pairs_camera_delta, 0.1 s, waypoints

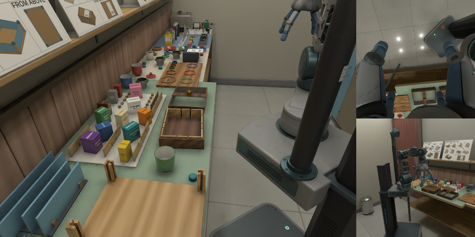R 511 -357 1018, 2 84 53, -88 27 -39, 160, tips 0 -93 158, 93 0 158, 0 93 158, -93 0 158. Base. Camera 600, -2 -84 -54

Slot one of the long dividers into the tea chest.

position x=+0 y=-1 z=-1 rotation rx=+0.1 ry=+0.1 rz=+0.0 | base forward=+57 left=+6 turn_left=+13.4
